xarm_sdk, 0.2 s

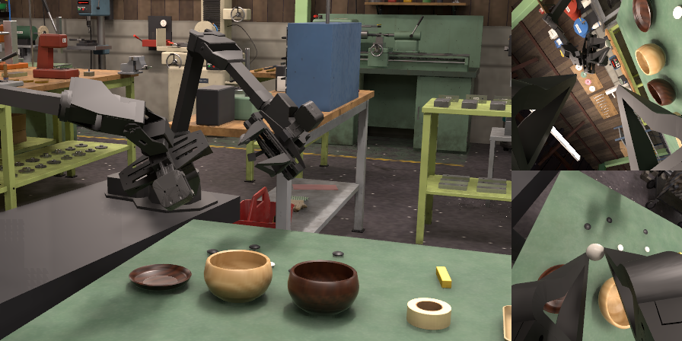R 415 -25 147, 1 69 -72, 74 48 47, 20. L 432 177 187, -1 -100 2, 70 -2 -71, 50. Camera 1061 -1033 448, -45 87 -21, 89 46 1
right.set_servo_cartesian([415.0, -25.4, 147.0, 146.7, -30.6, 141.7])
right.set_gripper_position(264)
left.set_servo_cartesian([432.0, 177.0, 186.9, -88.3, 44.7, -179.5])
left.set_gripper_position(650)

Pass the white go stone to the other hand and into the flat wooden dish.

right.set_servo_cartesian([411.2, -39.8, 137.4, 153.2, -25.8, 138.8])
right.set_gripper_position(135)
left.set_servo_cartesian([432.1, 176.8, 186.9, -88.3, 44.7, -179.5])
